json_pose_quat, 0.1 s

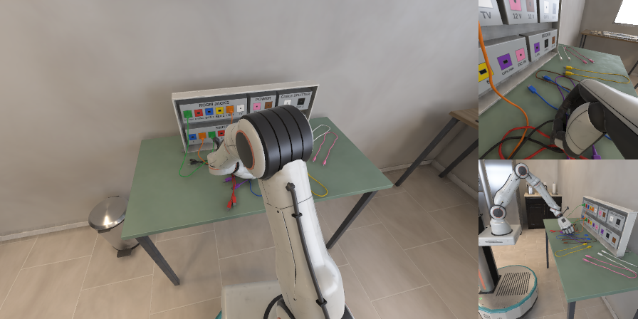R 690 78 6, 45 14 -88, 22 -97 -4, 0, tips 25 57 155, 27 74 157, 9 62 96, -14 58 86, -30 57 77. Base. Camera 24 149 731, 71 -7 -70, -10 -100 0
{"arm": {"position": [0.690, 0.078, 0.006], "rotation": [0.048, -0.965, -0.104, -0.238], "gripper": 0.000, "thumb": [0.025, 0.057, 0.155], "index": [0.027, 0.074, 0.157], "middle": [0.009, 0.062, 0.096], "ring": [-0.014, 0.058, 0.086], "little": [-0.030, 0.057, 0.077]}, "base": [0.000, 0.000, 0.000]}

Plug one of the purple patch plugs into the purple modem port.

{"arm": {"position": [0.685, 0.076, 0.029], "rotation": [0.031, -0.965, -0.101, -0.239], "thumb": [0.029, 0.084, 0.137], "index": [0.032, 0.049, 0.138], "middle": [0.009, 0.062, 0.092], "ring": [-0.014, 0.058, 0.082], "little": [-0.030, 0.058, 0.074]}}
